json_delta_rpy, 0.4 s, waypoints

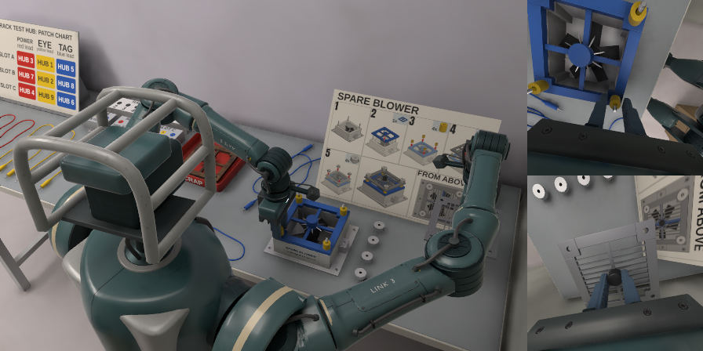R 608 -335 144, 1 1 -100, 97 22 1, 22. L 389 29 83, 1 0 -100, -98 -22 0, 27. Base. Camera -224 -486 968, 56 50 -66, 62 -78 -7

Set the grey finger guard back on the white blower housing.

{"right": {"position": {"x": -6.2, "y": 12.7, "z": 1.5}, "grip": 0.12}, "left": {"position": {"x": 0.0, "y": 0.0, "z": 11.9}, "rotation": {"roll": 0.0, "pitch": -0.1, "yaw": -0.1}, "grip": 0.38}, "base": {"forward": -0.1, "left": -0.1, "turn_left": 0.0}}
